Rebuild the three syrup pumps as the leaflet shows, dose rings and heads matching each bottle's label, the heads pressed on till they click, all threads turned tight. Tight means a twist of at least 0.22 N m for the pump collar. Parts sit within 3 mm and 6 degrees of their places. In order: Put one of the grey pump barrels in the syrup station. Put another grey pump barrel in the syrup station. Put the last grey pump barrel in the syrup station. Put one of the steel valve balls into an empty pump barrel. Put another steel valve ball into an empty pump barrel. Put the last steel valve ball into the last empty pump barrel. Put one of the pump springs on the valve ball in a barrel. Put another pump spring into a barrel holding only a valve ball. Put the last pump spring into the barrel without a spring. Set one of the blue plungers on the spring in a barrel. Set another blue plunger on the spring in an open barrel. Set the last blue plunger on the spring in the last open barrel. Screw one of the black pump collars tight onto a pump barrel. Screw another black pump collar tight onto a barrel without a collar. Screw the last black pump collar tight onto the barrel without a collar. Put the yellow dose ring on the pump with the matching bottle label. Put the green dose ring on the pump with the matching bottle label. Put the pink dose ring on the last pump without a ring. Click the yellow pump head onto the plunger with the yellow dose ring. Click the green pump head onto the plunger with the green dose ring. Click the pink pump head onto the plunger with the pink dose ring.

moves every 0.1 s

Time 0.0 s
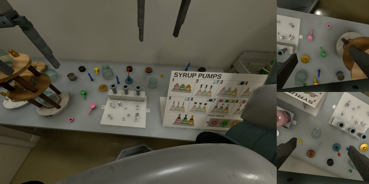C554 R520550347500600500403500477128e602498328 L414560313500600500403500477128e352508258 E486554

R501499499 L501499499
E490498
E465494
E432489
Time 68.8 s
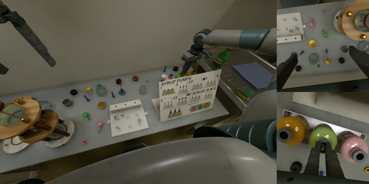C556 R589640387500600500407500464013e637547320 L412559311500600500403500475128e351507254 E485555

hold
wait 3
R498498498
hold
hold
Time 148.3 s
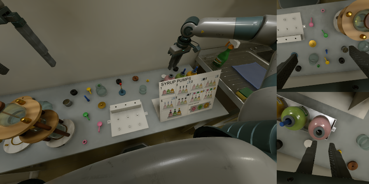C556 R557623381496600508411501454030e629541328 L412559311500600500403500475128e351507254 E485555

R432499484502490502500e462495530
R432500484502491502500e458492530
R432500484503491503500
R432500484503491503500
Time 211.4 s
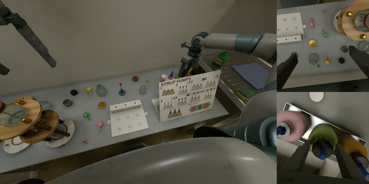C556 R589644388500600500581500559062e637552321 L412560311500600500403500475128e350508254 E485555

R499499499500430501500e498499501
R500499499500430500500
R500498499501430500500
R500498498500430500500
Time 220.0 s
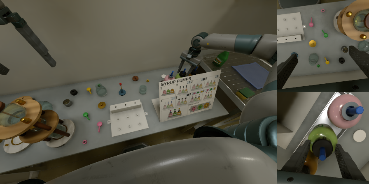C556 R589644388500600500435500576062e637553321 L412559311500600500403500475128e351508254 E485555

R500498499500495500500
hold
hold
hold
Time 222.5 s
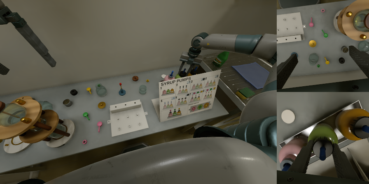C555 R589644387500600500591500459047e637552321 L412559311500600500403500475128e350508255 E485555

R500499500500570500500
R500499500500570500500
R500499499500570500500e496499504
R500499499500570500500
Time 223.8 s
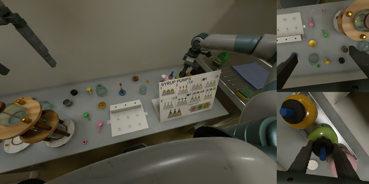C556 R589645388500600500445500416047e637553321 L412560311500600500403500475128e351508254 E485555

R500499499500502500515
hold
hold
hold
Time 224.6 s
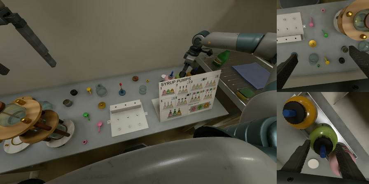C556 R589640388500600500444500417062e637551320 L412560311500600500403500475128e350508254 E485555

R500449498500495500500
R499456498500487500500
R499466498500479499500
R500475499499475499500
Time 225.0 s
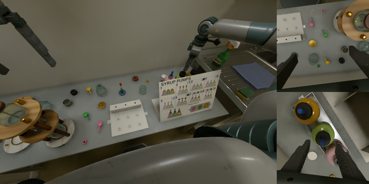C555 R589625388500600501455500411062e639546319 L412559311500600500403500475128e351508255 E485555

R500481499499477500500
R500487499500484500500
hold
hold
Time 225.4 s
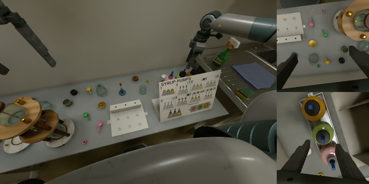C556 R589620387500600500475500403062e639545318 L412559311500600500403500475128e351508254 E485555

hold
hold
B500501500
R499499499 B500508501
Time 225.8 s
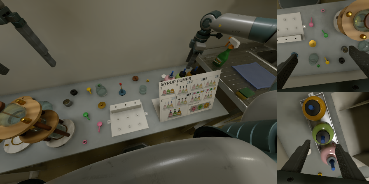C556 R589620387500600500475500403062e639545318 L412559311500600500403500475128e350508254 E485555

B501520504
B502535507
B503547509
B503555510
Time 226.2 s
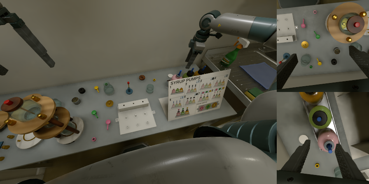C556 R587620387499600500475500403062e636545318 L411559311500600500403499475128e348508253 E485555

B503559510
B502558510
B502553509
B502544508
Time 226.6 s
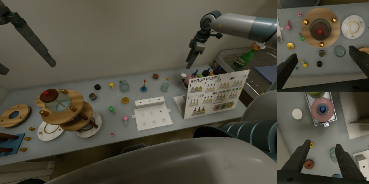C555 R589620387500600500475500403062e643545319 L413560311500600500403500475128e354508256 E485555

B502533507
B501520504
hold
hold
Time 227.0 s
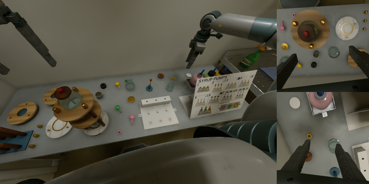C555 R590620388500600500475500403062e640545318 L413560311501600500403501475128e352507255 E485555

hold
hold
hold
hold
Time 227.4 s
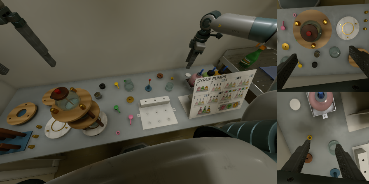C556 R589620387500600500475500403062e638545318 L412559311500600500403500475128e350507254 E485555

hold
hold
hold
hold
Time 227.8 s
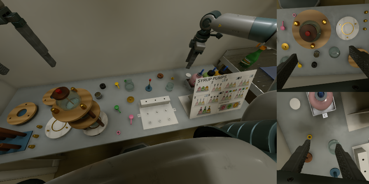C556 R589620387500600500475500403062e639545318 L412559311500600500403500475128e351508254 E485555

hold
hold
R481502498500499501504
R462505497500498501500
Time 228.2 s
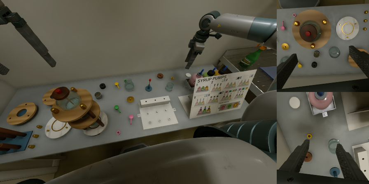C555 R586621387499600500476500403066e638545319 L412559311500600500403500475128e350508255 E485555

R444508496501497502500
R435509496501497502500
R431510496501497503500e468498530
R430511495501496503500
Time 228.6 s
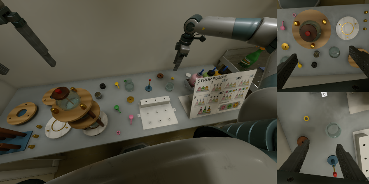C556 R565624387497600501479500402066e630545327 L412559311500600500403500475128e351507254 E485555

R431511495501496503500
R431510495500496504500
R431510495500497504500
R431510496500497504500
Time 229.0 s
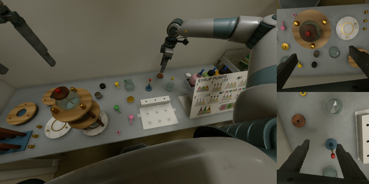C556 R541628386494600501483500401066e617545338 L412559311500600500403500475128e351507254 E485555

R430511495501496503500e453503528
R430511496501496503500
R430511495501496503500
R431511495501497503500
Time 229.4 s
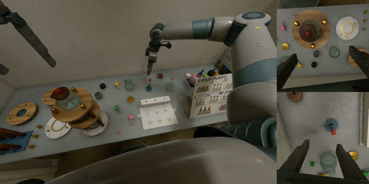C556 R520632385491600501487500401066e601547347 L412559311500600500403500475128e351507254 E485555

R431510495501497504500
R431510496500496504500
R432511496500496504500e442511516
R431511496501496503500e441509513
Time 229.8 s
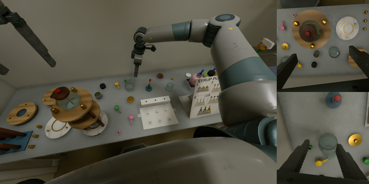C556 R494636384487599501492500400066e583550353 L412559311500600500403500475128e351507254 E485555

R431511495501497503500
R431510495501497503500
R431510495500497504500
R432510495500496504500
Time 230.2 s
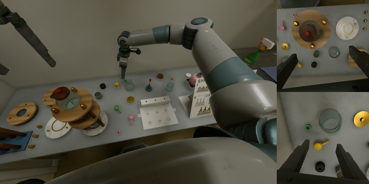C556 R470640383484599500496499400066e563554357 L412559311500600500403500475128e351507254 E485555

R432511496501496504500
R432511496501496503500
R432511496501497503500
R432512496501497503500
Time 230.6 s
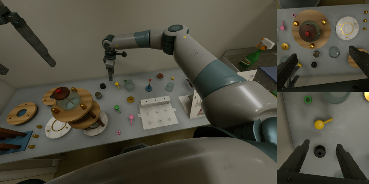C556 R446644382481598499501499400066e541560355 L412559311500600500403500475128e351507254 E485555

R435517496501497504500
R439523496501497504500
R451530496501497504500
R464534497501497503500
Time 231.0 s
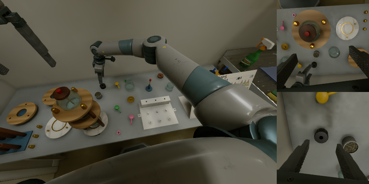C556 R427653381477597498504499400066e521567349 L413559311500600500403500475128e352507254 E485555

R480533499
R491529500
R498518500
hold
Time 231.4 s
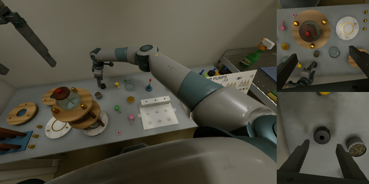C556 R422662381476597498506500400066e513575345 L413559311500600500403500475128e352507254 E485555

R502502499
R502500499
hold
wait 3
R503498499
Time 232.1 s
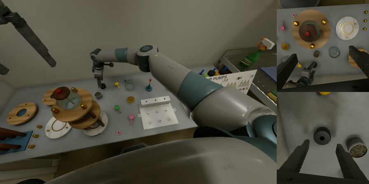C556 R422663381476597499506500400066e513575345 L413559311500600500403500475128e352507254 E485555

R504498499
hold
hold
hold
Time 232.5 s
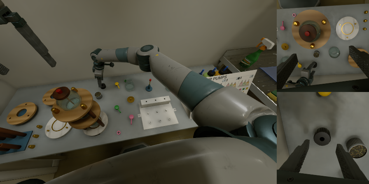C556 R423662381476597499506500400066e514575345 L413559311500600500403500475128e352507254 E485555

R501510500
R500521502
R501527501
R501525501
